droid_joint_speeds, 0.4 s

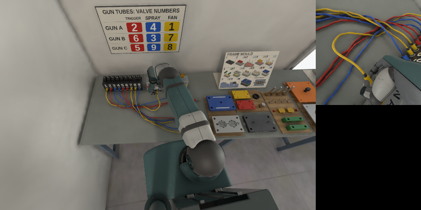R joints -7 83 52 44 -83, 660 46 40, 1 -60 -80, 1 80 -60, 2, tips 19 34 106, 18 57 107, 6 45 63. Torso joints 832. Base. Head -10 59. Camera 7 161 948, 51 -9 -86, -17 -98 0

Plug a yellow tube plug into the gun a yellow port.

[0.01, 0.00, -0.01, -0.13, -0.15, 1.00, 0.000, 0.000, 0.000, 0.000, 0.000, 0.000, 0.000, 0.000, 0.000, 0.000, 0.000, 0.000, 0.000, 0.00, 0.00]
